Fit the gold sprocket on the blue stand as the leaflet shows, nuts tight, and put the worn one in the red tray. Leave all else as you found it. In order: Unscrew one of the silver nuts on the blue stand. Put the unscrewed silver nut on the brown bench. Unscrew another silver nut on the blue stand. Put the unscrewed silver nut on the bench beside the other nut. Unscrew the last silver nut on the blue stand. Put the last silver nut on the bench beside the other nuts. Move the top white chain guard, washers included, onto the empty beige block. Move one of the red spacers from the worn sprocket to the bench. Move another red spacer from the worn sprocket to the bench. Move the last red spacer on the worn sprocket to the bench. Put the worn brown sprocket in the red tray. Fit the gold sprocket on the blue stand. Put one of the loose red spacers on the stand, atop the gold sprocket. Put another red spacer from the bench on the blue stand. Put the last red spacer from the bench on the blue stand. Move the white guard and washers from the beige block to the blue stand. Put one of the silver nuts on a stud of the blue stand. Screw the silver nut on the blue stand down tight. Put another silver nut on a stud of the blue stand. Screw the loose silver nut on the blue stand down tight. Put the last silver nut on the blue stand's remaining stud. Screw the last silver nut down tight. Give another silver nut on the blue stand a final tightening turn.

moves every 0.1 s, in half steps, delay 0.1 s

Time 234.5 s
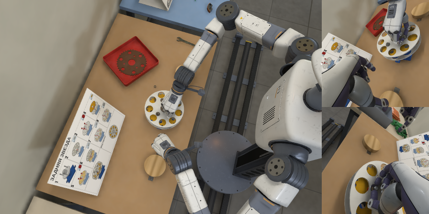C570 R527809357500600501450501413004t518533607i518562609m506544574r490540566l479539559e583732439 L516786307500600499553499415049t515497624i515409625m506456574r490460566l478461560e560746211

Rt502520488i504479485r500500497
Rt503521487i505477484m500500497r500500497l501500497
Rt503522486i505476483m500500497r500500497l501501497
Rt503522486m500500497r500500497
Rm501500497r500500497l500500498
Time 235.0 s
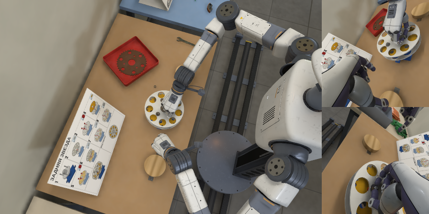C570 R527809357500600501450501414002t517535605i518561608m506544570r490540562l479539556e584732439 L516786307500600499553499415049t515497624i515409625m506456574r490460566l478461560e560746211

Ri505476483m501500497r500501497l500500498
Rm500500497l500501498
Rm500500497r500501497l500501498
Rm500500497r500501498l500501498
Rm500501498
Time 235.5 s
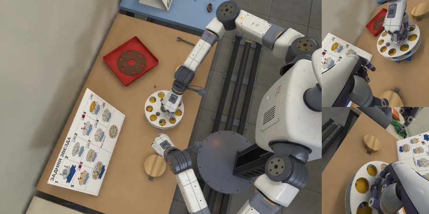C570 R527809357500600501449501414002t517535606i518561609m506544565r490541558l478541553e584732439 L516786307500600499553499415049t515497624i515409625m506456574r490460566l478461560e560746211

Rr500501499l500501499
Ri506476482m500501499r500501499
R500500500r499501499
Rt503516490i504482488r500501500
Rt501505498i501494498r500500501
Rt500499500i500501500m500500501r500499500
Rt500496501i500503500
Rt500496500i500504500
hold
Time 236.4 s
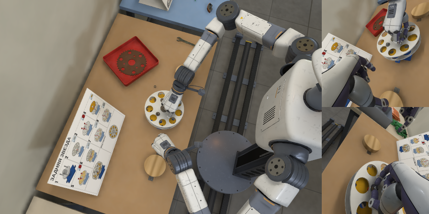C570 R527809357500600501450501414004t517534606i518562609m507545563r490542556l478542551e584732439 L516786307500600499553499415049t515497624i515409625m506456574r490460566l478461560e560746211

Rm500499504r500499502l500500502
Ri499501499
hold
Rt500499500i500500499m500500503r500500503l500500501
Rm500500504r500500504l501498503
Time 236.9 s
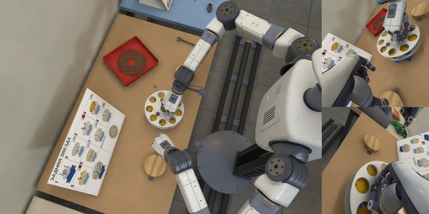C570 R527809357500600501450501414008t517531606i517565608m507544567r490541558l478542553e584732439 L516786307500600499553499415049t515497624i515409625m506456574r490460566l478461560e560746211

Ri500499500m500500505r500499504l501499503
Rm500500504r500498503l500500503
Rm500500503r500499503l500500502
R499486502
R498468503t500498501i500501500l500500501
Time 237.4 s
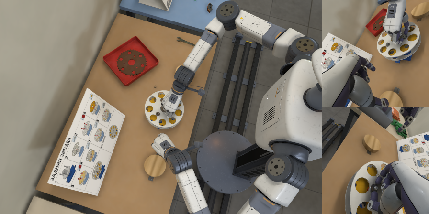C570 R527809357500600501450501414008t517530606i518564608m507544573r490539564l478541557e584731440 L516786307500600499553499415049t515497624i515409625m506456574r490460566l478461560e560746211

R490460520500512500500i500502500r500501501l500500501
R481468542500528500500t500498500r500501501
R471482562500542500500r500501501
R466492571499550502500
R465500572499552502500l501499501
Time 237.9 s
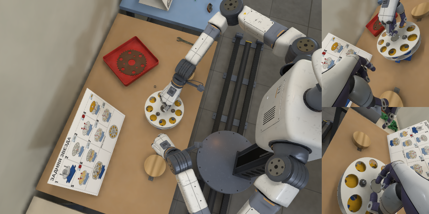C570 R523802364500600501436501424012t517528606i518566608m507544574r490540565l478540558e587728444 L516786307500600499553499415049t515497624i515409625m506456574r490460566l478461560e561746211

R465502575500552500500
R465500572500552500500
R465500572500552500500e517504511
R465502572500552500500
R465502572500552500500
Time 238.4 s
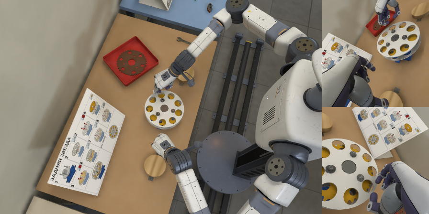C570 R514801383500600500408500461012t517528606i518566608m507544574r490540566l479539559e594731448 L516786307500600499553499415049t515497624i515409625m506456574r490460566l478461560e561746211

R467512569500550500500
R470526564502544501500
R477554549502530501500
R484580530502514501500
R493598515e493544477
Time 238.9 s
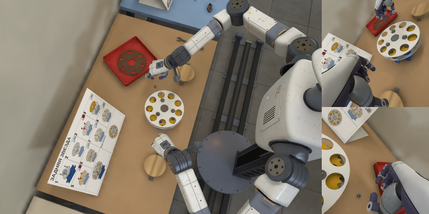C570 R506809401500600500400500500012t517528606i518566608m507544574r490540566l479539559e595738446 L516786307500600499553499415049t515497624i515409625m506456574r490460566l478461560e560746211

R500598504e494542475
R500582500e496538476
R501560498e498532480
R500536500e498520487
R500516500e500508496
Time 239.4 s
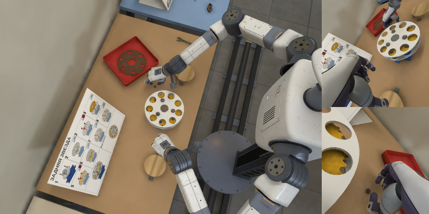C570 R506829402500600500400500501012t517528606i518566608m507544574r490540566l479539559e594745442 L516786307500600499553499415049t515497624i515409625m506456574r490460566l478461560e561746211

hold
hold
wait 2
R500502500
R500512500
R500524500
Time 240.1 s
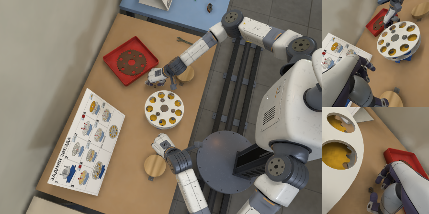C570 R506831402500600500400500501012t517528606i518566608m507544574r490540566l479539559e594747441 L516786307500600499553499415049t515497624i515409625m506456574r490460566l478461560e560746211

R499526502
R499522502t500505500i500495500
R500512500
R501506498i501495500
Ri501495500
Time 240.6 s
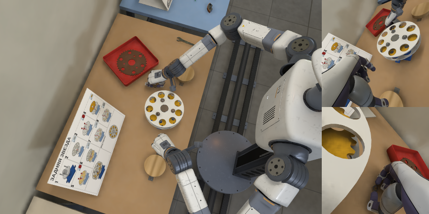C570 R505836402500600500400500501007t517532606i518563608m507544574r490540566l479539559e594749439 L516786307500600499553499415049t515497624i515409625m506456574r490460566l478461560e560746211

Ri501495500
Rt500501500i500495500
Rt501499499i500499499
Rt501502498i500498498m500500498r500500498l500500499
Rt501504498i501497498m500500497r500500497l500500497
